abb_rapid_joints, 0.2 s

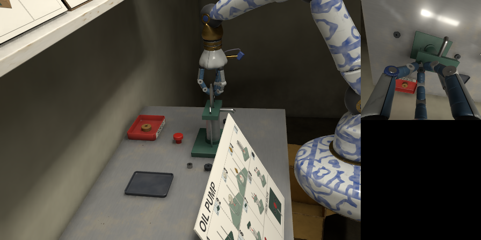R joints 1 22 -11 93 5 65 -99, 524 -74 190, 0 1 -100, 6 100 1, 13, tips 0 -14 146, 13 7 146, -12 7 146. Torso joints 506. Base. Camera 116 1060 721, 38 -80 -47, -92 -40 -8
MoveAbsJ [1.1,22.5,-10.7,92.7,5.0,65.1,-99.4], vmax, fine, tool0;
g_MoveTo 12.6;
Set_thumb [0.0,-13.5,145.9];
Set_index [13.0,7.5,145.5];
Set_middle [-12.4,7.4,145.8];
Set_torso [506.5];
Set_base [0.0,0.0,0.0];

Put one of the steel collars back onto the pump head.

MoveAbsJ [-1.0,23.1,-13.3,93.6,6.3,63.9,-100.4], vmax, fine, tool0;
g_MoveTo 0.0;
Set_thumb [0.0,-7.1,143.5];
Set_index [4.9,3.0,141.6];
Set_middle [-3.2,2.6,141.0];
Set_base [0.0,0.1,0.0];
